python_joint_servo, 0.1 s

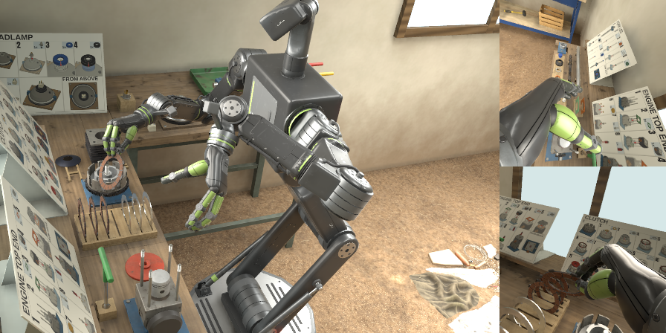R joints 6 34 -13 126 33 -40 32, 488 -134 203, 45 54 -71, 82 5 57, 0, tips 15 40 124, 24 53 126, 6 54 125, -10 42 56, -22 42 51. L joints 121 69 -94 121 -118 108 -15, 474 389 430, 79 -3 -61, 19 -94 29, 96, tips 15 12 123, 21 -106 124, 4 -106 125, -13 -107 122, -28 -104 102. Torso joints 440. Base. Camera 808 1262 1186, -40 -72 -57, -91 40 14
right.servo_j([0.100, 0.598, -0.235, 2.195, 0.573, -0.698, 0.557])
right.gripper.move(0.000)
right.move_thumb(0.015, 0.040, 0.124)
right.move_index(0.024, 0.053, 0.126)
right.move_middle(0.006, 0.054, 0.125)
right.move_ring(-0.010, 0.042, 0.056)
right.move_little(-0.022, 0.042, 0.051)
left.servo_j([2.111, 1.212, -1.640, 2.119, -2.062, 1.885, -0.262])
left.gripper.move(0.096)
left.move_thumb(0.015, 0.012, 0.123)
left.move_index(0.021, -0.106, 0.124)
left.move_middle(0.004, -0.106, 0.125)
left.move_ring(-0.013, -0.107, 0.122)
left.move_little(-0.028, -0.104, 0.102)
torso.move(0.440)
base.move(0.000, 0.000, 0.000)

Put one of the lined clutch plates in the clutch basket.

right.servo_j([-0.027, 0.657, -0.217, 2.154, 0.580, -0.385, 0.447])
right.move_thumb(0.017, 0.053, 0.119)
right.move_index(0.022, 0.046, 0.122)
right.move_middle(0.005, 0.047, 0.121)
right.move_ring(-0.010, 0.042, 0.057)
right.move_little(-0.021, 0.041, 0.051)
left.servo_j([2.110, 1.210, -1.641, 2.117, -2.063, 1.885, -0.262])
